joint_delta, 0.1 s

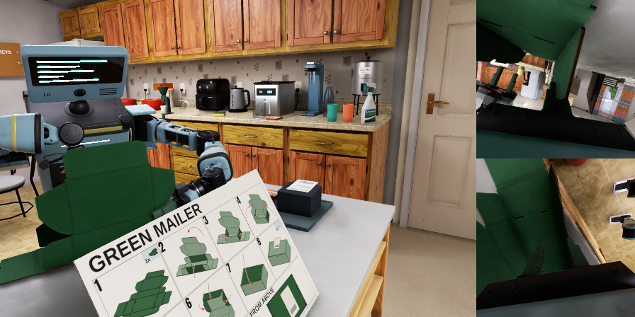R joints 142 26 -100 113 -89 81 -4, 482 -68 105, 24 0 -97, -97 -2 -24, 44. L joints 113 36 -92 65 -15 58 -92, 643 98 83, 2 -96 -26, 100 2 -2, 2. Torso joints 314. Base. Camera 1518 -167 469, -82 52 -25, 54 84 -3

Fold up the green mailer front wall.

R500500500501500500500500 L500500500501500499499498 B506530476
